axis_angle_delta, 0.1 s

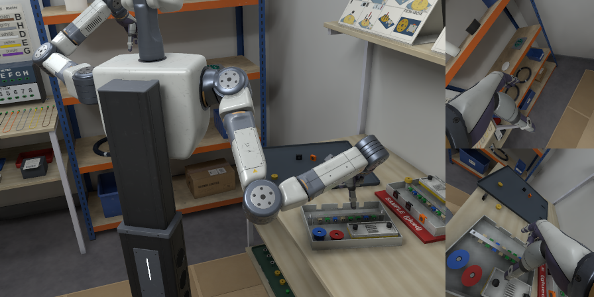R 99 -562 109, -1 0 -100, 96 28 -1, 70, tips 15 -11 123, 16 105 124, 6 43 78, -10 40 66, -21 39 59. L 551 297 464, 0 0 -100, -100 0 0, 96, tips 15 12 123, 21 -106 124, 4 -106 125, -13 -107 122, -28 -104 102. Base. Camera -1025 -497 814, 86 25 -44, 25 -97 -6

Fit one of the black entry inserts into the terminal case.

right gripper: 7.2; thumb: 0.0 -0.1 0.0; index: -0.1 0.1 0.0; middle: 0.1 0.1 -0.3; ring: 0.0 0.0 0.0; little: 0.0 0.0 0.0
left position: 0.0 0.0 0.0
base: 0.0 0.0 0.0
